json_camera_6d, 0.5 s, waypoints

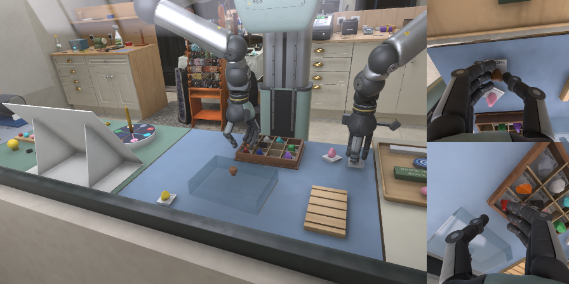R 96 -2 945, 10 87 48, 92 -26 29, 33, tips 0 -26 145, 23 24 146, 0 25 147, -23 24 146. L 447 42 872, 8 88 46, -56 42 -71, 18, tips 0 17 144, 23 -12 146, 0 -18 147, -23 -13 146. Base. Camera 1310, -9 -89 -45
{"right": {"position": [0.096, -0.002, 0.945], "rotation": [-0.375, -0.413, 0.830, 0.922, -0.260, 0.287], "gripper": 0.033, "thumb": [0.000, -0.026, 0.145], "index": [0.023, 0.024, 0.146], "middle": [0.000, 0.025, 0.147], "ring": [-0.023, 0.024, 0.146]}, "left": {"position": [0.447, 0.042, 0.872], "rotation": [0.825, 0.200, -0.528, -0.559, 0.421, -0.714], "gripper": 0.018, "thumb": [0.000, 0.017, 0.144], "index": [0.023, -0.012, 0.146], "middle": [0.000, -0.018, 0.147], "ring": [-0.023, -0.013, 0.146]}, "base": [0.000, 0.000, 0.000]}

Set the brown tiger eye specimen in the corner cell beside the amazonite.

{"right": {"position": [-0.007, 0.046, 0.870], "rotation": [-0.661, -0.300, 0.688, 0.745, -0.369, 0.556], "gripper": 0.034, "thumb": [0.000, -0.026, 0.145], "index": [0.023, 0.024, 0.146], "middle": [0.000, 0.026, 0.146], "ring": [-0.023, 0.024, 0.146]}, "left": {"position": [0.448, 0.039, 0.870], "rotation": [0.824, 0.199, -0.530, -0.560, 0.428, -0.710], "gripper": 0.003, "thumb": [0.000, 0.010, 0.142], "index": [0.023, -0.010, 0.145], "middle": [0.000, -0.009, 0.144], "ring": [-0.023, -0.012, 0.145]}, "base": [0.000, 0.000, 0.000]}
